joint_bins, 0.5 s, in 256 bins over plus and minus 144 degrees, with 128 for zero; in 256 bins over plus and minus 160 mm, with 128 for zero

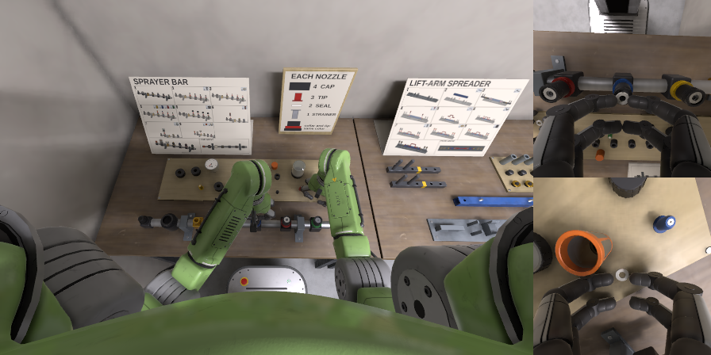R joints -1 -32 63 59 145 110 -93, 415 -190 10, 0 0 -100, -51 -86 0, 19, tips 18 -18 130, 18 17 130, -18 17 130, -18 -16 130. L joints -34 -33 51 95 120 148 64, 319 35 110, 0 0 -100, 1 100 0, 11, tips 18 14 131, 18 -14 131, -18 -7 128, -18 8 128. Torso joints 829. Base. Head 0 63. Camera 94 0 805, 45 0 -89, 0 -100 0

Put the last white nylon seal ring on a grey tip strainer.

128 128 127 128 128 127 128 13 128 133 128 128 122 128 128 123 128 128 132 128 128 128 128 128 128 128 128 29 128 133 130 128 122 130 128 126 128 128 130 128 128 128 128 128 128 128
